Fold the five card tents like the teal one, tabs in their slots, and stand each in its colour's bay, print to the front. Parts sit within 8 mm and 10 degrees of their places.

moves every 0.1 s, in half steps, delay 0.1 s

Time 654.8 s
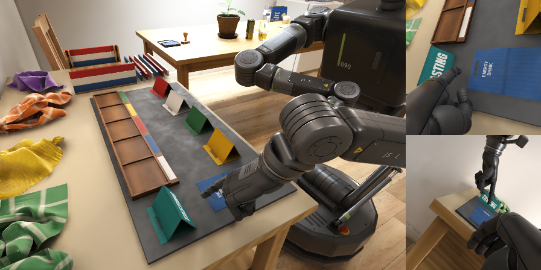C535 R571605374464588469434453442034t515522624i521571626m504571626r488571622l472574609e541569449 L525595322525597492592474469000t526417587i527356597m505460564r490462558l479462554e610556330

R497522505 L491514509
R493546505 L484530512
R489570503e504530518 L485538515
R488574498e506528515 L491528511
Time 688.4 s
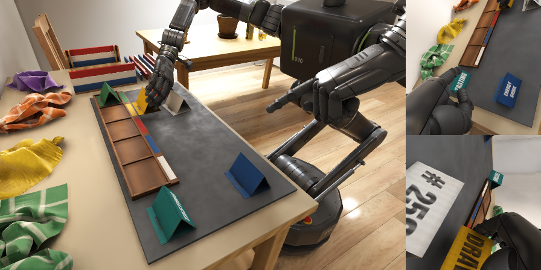C535 R457588430436569467547501412088t515496625i521601626m504596625r487594622l472595607e498525535 L554553334509600498598491480000t526417587i527356597m505460564r490462558l479462554e636546323

R481496526e507526524
R458498514
R424500497
R402500478
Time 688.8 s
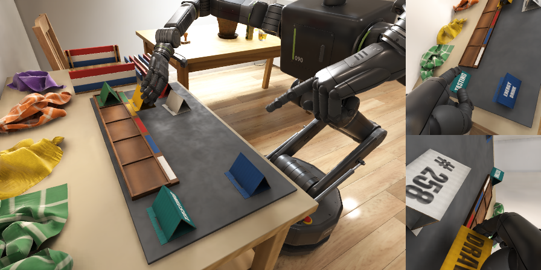C535 R446588432436569467547501412088t515496625i521601626m504596625r487594622l472595607e498532537 L554553334508600498598491480000t526417587i527356597m505460564r490462558l479462554e636546323

R402500462
R424496460e473526433
R448494469
R472494485
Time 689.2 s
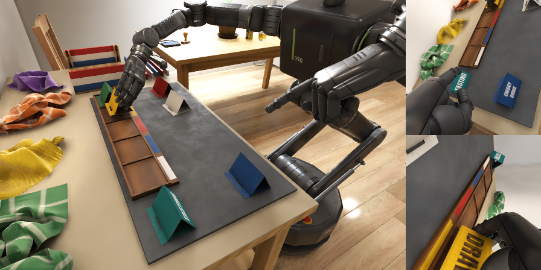C535 R433589426436570467547501412088t515496625i521601626m504596625r487594622l472595607e493538525 L554553334509600498598491480000t526417587i527356597m505460564r490462558l479462554e636546323

hold
R497498501
hold
hold
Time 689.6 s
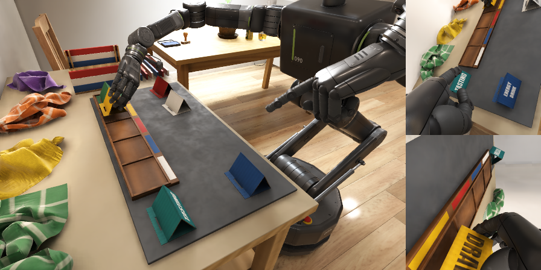C535 R431588425436569467547501412088t515496625i521601626m504596625r487594622l472595607e493539523 L554553334508600498598491480000t526417587i527356597m505460564r490462558l479462554e636546323

R504508502
R504518505
R504524505
R503518504
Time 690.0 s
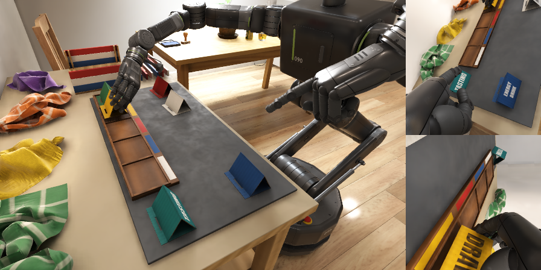C535 R432592425436569467547501412088t515496625i521601626m504596625r487594622l472595607e493540524 L554553334509600498598491480000t526417587i527356597m505460564r490462558l479462554e636546323

R502512501
R502508501500498500500
hold
hold
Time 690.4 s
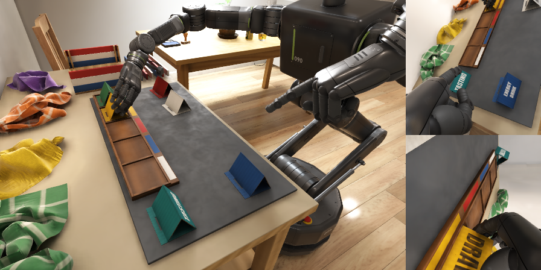C535 R432594425436569466548501412088t515495625i521601626m504596625r487594622l472595607e493542524 L554553334509600498598491480000t526417587i527356597m505460564r490462558l479462554e636546323

hold
hold
hold
R502500501
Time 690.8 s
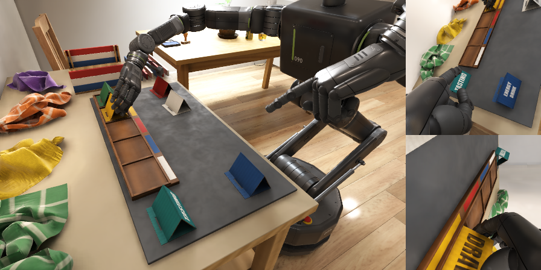C535 R432594425436569466548501412088t515495625i521601626m504596625r487594622l472595607e493542524 L554553334509600498598491480000t526417587i527356597m505460564r490462558l479462554e636546323

hold
hold
hold
R502498501t501502500i500499500
